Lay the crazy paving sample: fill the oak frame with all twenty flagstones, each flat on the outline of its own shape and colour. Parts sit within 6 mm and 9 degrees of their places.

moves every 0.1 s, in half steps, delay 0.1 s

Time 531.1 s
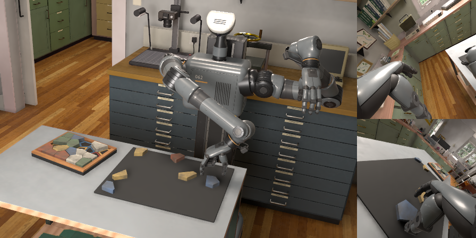C525 R549736619497600500400497504047t517503624i527589625m506543574r487540567e507654659 L626656615499600501503499600096t517513622i529394623m506393625r482393621e678670680

R500506500
hold
hold
hold
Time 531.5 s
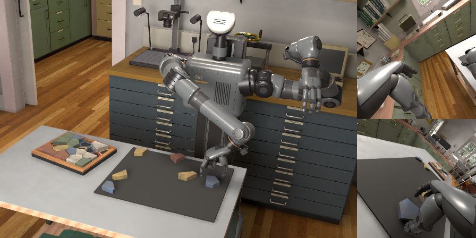C525 R549737619498600500400498504047t517503624i527589625m506543574r487540567e507655659 L626656615499600501503499600096t517513622i529394623m506393625r482393621e678670680

R498506502t500504500i500497500
R498514502
R498520502t500504500i500496500
R498522500t500504500i500496500
R500518500t500501500i500499500
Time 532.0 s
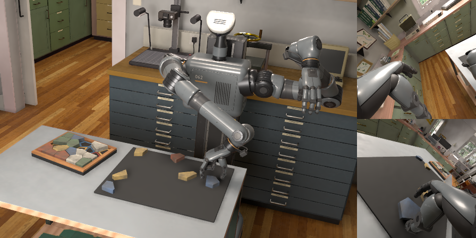C525 R549740619498600500400498504042t517506624i527586625m506543574r487540567e507656659 L626656615499600501503499600096t517513622i529394623m506393625r482393621e678670680

R500512500t500505500i500496500m500500499r500500499
Rt500498500i500501500m500500501r500500501
R500502502t500502500i500496500m500501500r500500499
Rt500501500i500500499m500500501r500500501
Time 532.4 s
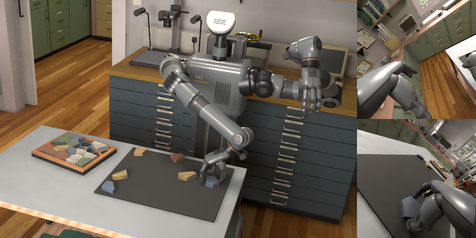C525 R549743619498600500400498504037t517510624i527583625m506543574r487540566e508658659 L626656615499600501503499600096t517513622i529394623m506393625r482393621e678670680

Ri500497500m500500499r500500499
Ri500498500m500500501r500500501
Rt500504500i500495500
Ri500495500
